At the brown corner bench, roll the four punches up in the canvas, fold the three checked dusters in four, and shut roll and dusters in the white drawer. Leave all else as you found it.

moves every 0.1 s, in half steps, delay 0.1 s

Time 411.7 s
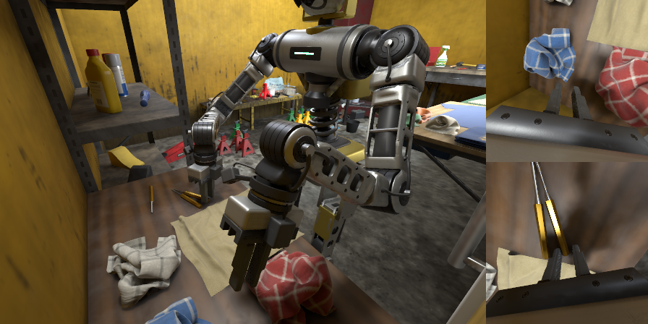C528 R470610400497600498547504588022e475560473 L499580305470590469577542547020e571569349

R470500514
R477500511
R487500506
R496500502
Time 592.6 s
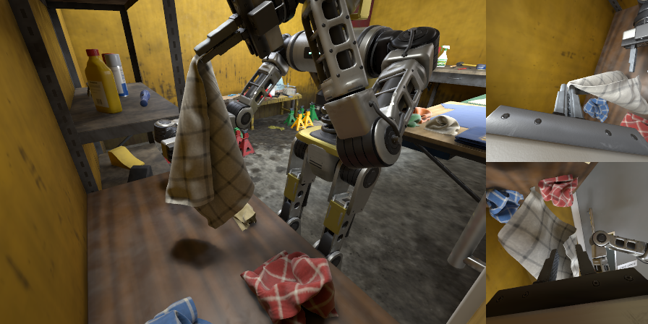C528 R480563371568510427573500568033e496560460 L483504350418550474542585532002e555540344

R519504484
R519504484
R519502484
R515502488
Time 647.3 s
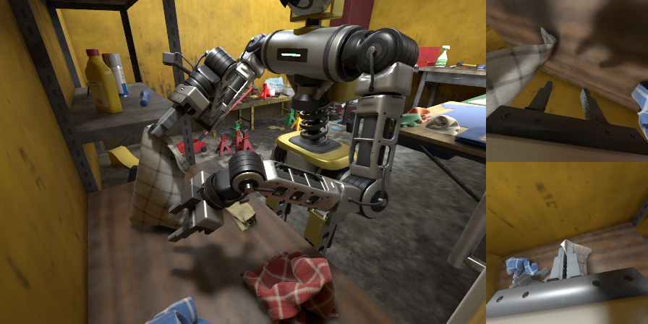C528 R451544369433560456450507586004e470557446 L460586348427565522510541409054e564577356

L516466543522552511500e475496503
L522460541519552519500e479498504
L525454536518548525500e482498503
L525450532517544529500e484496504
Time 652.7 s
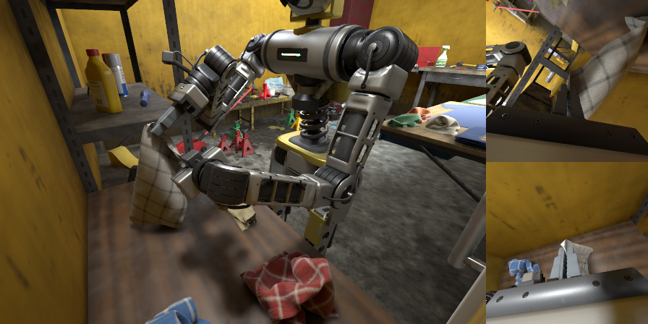C528 R450543369433560456452510587004e471557446 L463565375445524580428535440003e552576364

R495490504490508496500 L497494498475500518500e502502501
R494490506490508496500 L496492495475498518500
R493490507491508495500 L497492498475498518500
R493492507490508494500 L497492498475500518500
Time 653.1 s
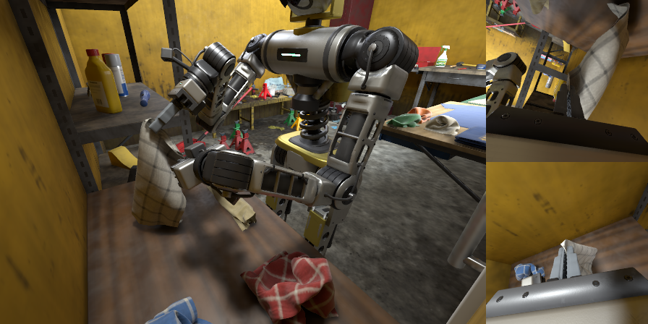C528 R449541371432559456458519589004e471558446 L462563374440532573425510434003e553577364

R490492508489508495500 L495492497475500518500
R489490510490508496500 L495490497475498518500
R491490511490508496500 L495490497475498518500
R488492512490508496500 L495490497475500518500
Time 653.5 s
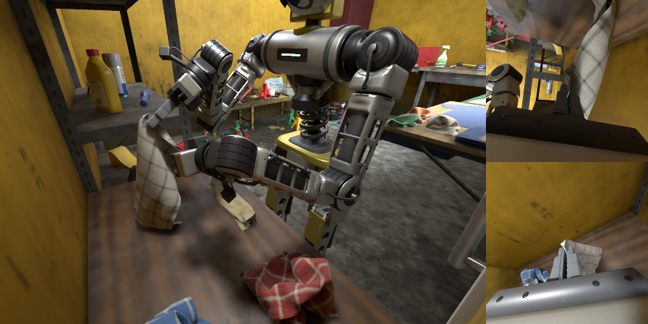C528 R448539373432558455464527589004e472559446 L461561374435536566426488434003e555577362

R485492512490508496500 L495488497475500518500
R487492513490508496500 L493488496474498519500
R487492513490508496500 L495488497474498519500
R486492515490508496500 L495488497475500518500e502500501
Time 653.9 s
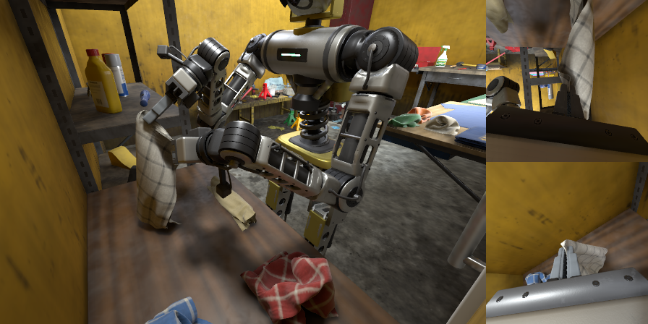C528 R445538375432557455470535589004e472560448 L460558373429539558430465438003e556577361

R484492514490508496500 L493486496475500518500
R483492516490510496500e506506501 L495486497475500518500
R483492516490510496500 L495488497475500518500
R483492516490508496500 L495486497475500518500
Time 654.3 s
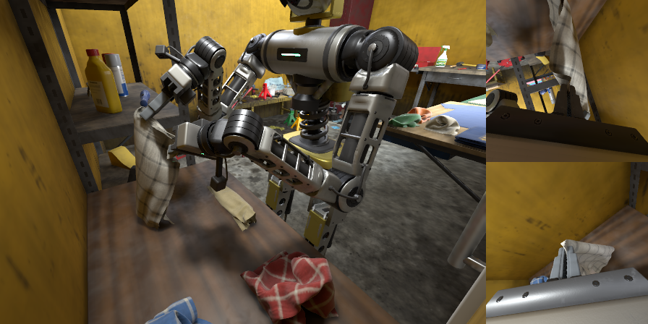C528 R443537378432557455476541588004e473561449 L458555373424539552436447445003e555576361

R481492516489510495500 L493486496476498516500
R478492517485514493500 L493486496478492510500
R477494519482516491500 L491486495479486504500
R474494524479518492500 L489484498479484499500
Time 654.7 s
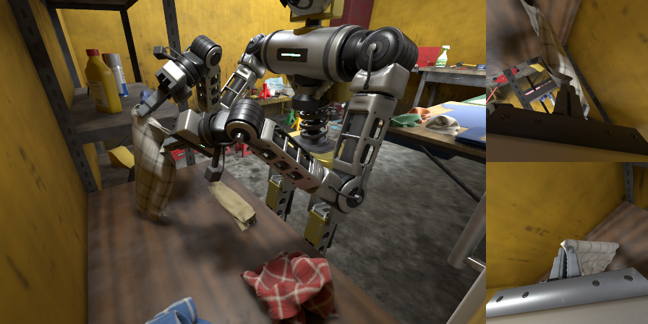C528 R440536381432557454486551585004e474563450 L455551372417539541445430454003e554576360

R470494526478520489500 L485482502482482496500
R468494530478520489500 L481480505482480496500
R467494531478520489500 L479480504482480496500
R467496531477520488500 L478478505482480496500e457486516
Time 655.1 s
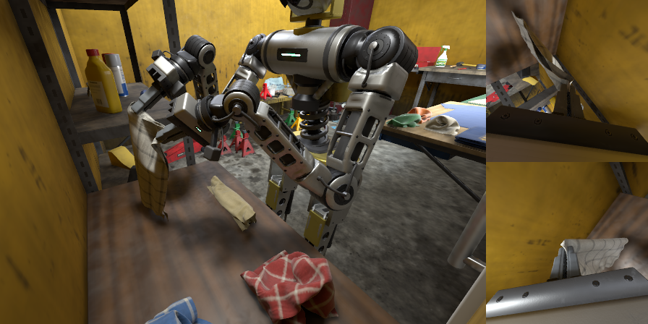C528 R434535386431556454502565576004e476565452 L451546373414545523450425457003e547574361

R467496531477520488500 L477478507482480496500
R470498531478520489500 L479480508482480496500
R474498531480520487500e515508498 L479480508483480497500
R478500529478520486500 L480482506484478495500
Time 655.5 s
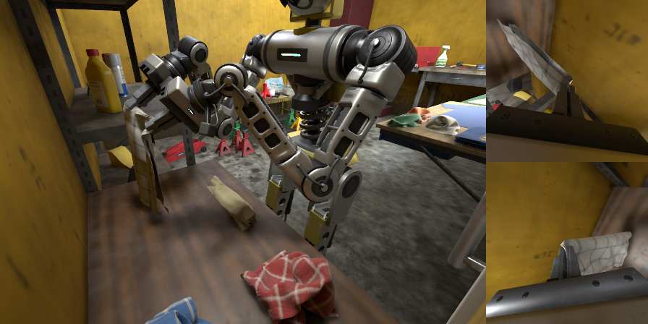C528 R429534392431555453516575565004e478566453 L446542375413549506453421461003e539571364

R479500527479518485500 L480484506485478493500
R480502525479518485500 L481486507486478492500
R483504525479518485500 L481486507486476492500
R483506525479516485500 L480486509486476492500
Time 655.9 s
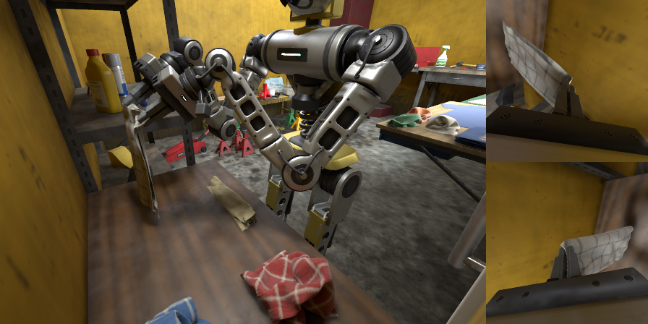C528 R425535398431555453534582546004e482568451 L441538378416553485455419463003e528564369

R484504523480516483500 L480486509488478493500
R489504519484514488500 L486488508490482494500
R493504512489510491500 L491492504493486496500
R496502507494506494500 L495496501497492498500
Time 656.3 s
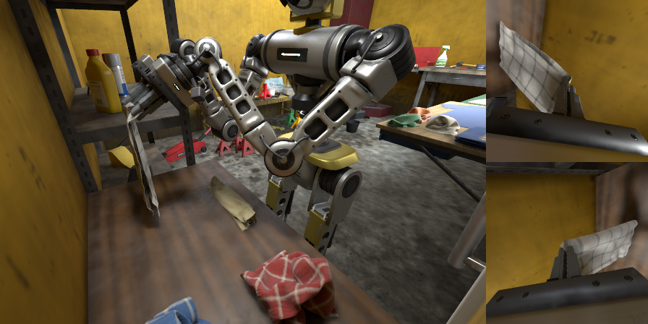C528 R422535402432556452546583531004e484569450 L437536380423555469456418464003e521558373

hold
R499502502
hold
hold
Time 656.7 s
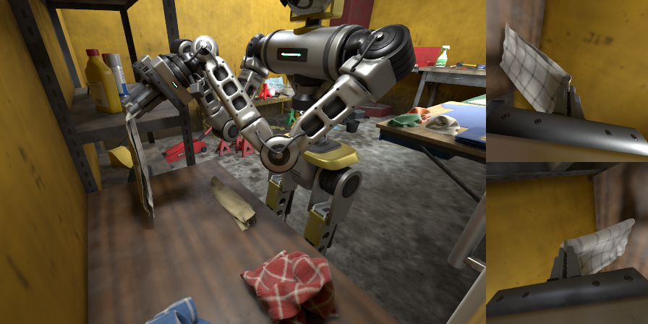C528 R422536402432556452548583529004e484569450 L436535380423555467457417464003e521558373

L501500498500498500500
hold
hold
hold
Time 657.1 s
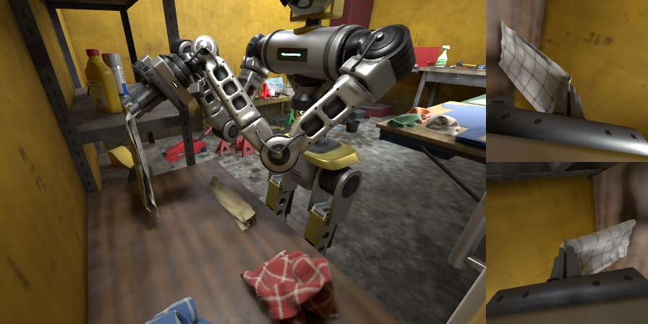C528 R422536402432556452548583529004e484569450 L436535380423555466457417464003e521558373

hold
hold
hold
hold
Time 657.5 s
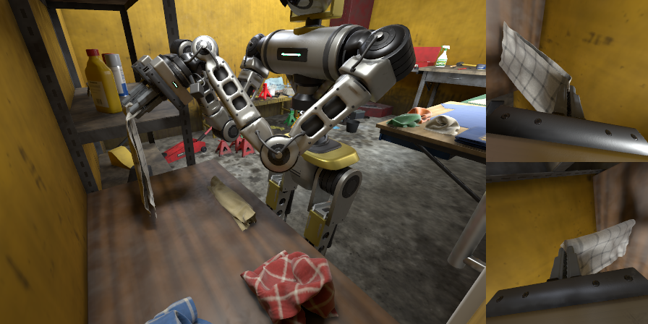C528 R422536402432556452548583529004e484569450 L436535380423555466457417464003e521558373

hold
hold
hold
hold
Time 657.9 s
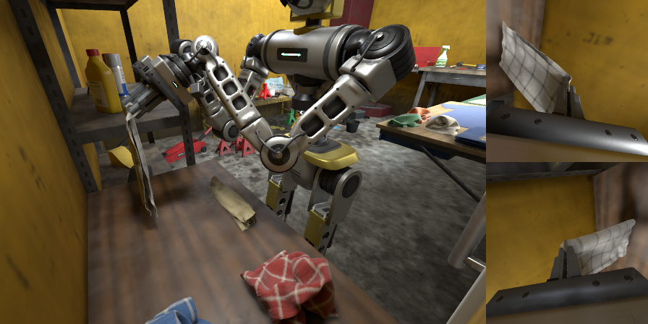C528 R422536402432556452548583529004e484569450 L436535380423555466457417464003e521558373

R494502499 L497506493
R490506496 L491514492
R486510496501500498500 L489524491501498498500
R485514498502500497500 L489528491502498497500
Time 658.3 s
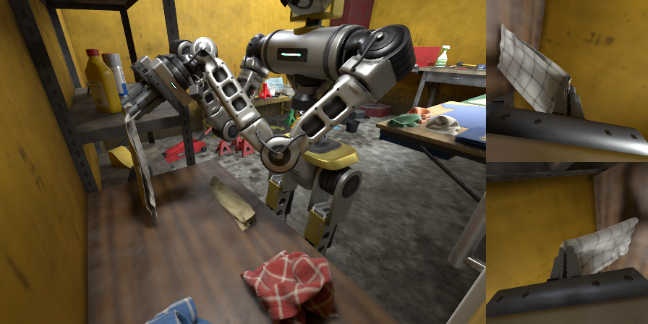C528 R421536402432556452548583529004e484569450 L435537380423555466457417464003e521558373

R488514500504500498500 L491530492
R492516502504502498500e505502499 L494530494502498497500
R498520503502502497500e510506499 L502530497503500495500
R503522507503500495500 L507528500504500493500
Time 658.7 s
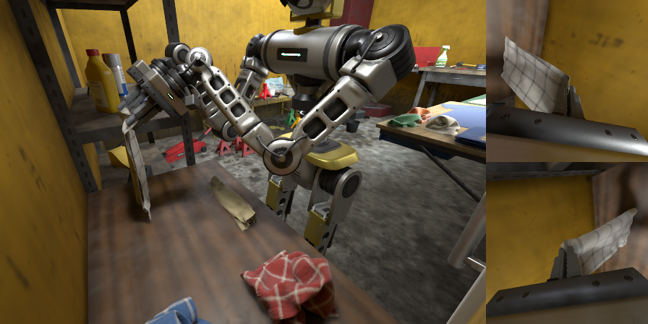C528 R419539401434558453550581531004e484569450 L433543379425557467455419463003e522560373

R508524510503500495500 L512528503504498493500
R513526513506502494500 L516528505504498493500
R518528516506502494500 L519530507505498491500
R520528517505500491500 L524532510506500490500
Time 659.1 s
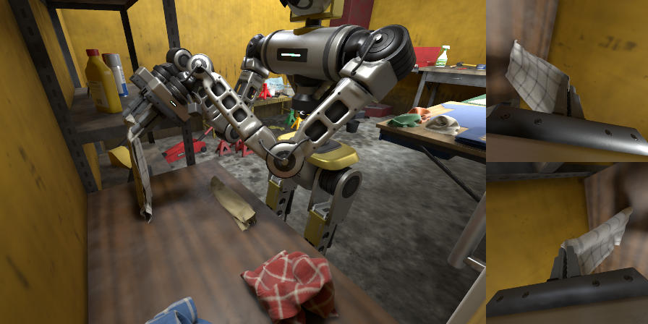C528 R421544402436562455553578533004e486571452 L435548381427561469452422461003e525562374

R523532519506500490500 L528534515506500490500
R529534522508502491500 L530536516506498490500
R530536523508502491500 L533538515505498489500
R530534523505500491500 L534538516505500489500
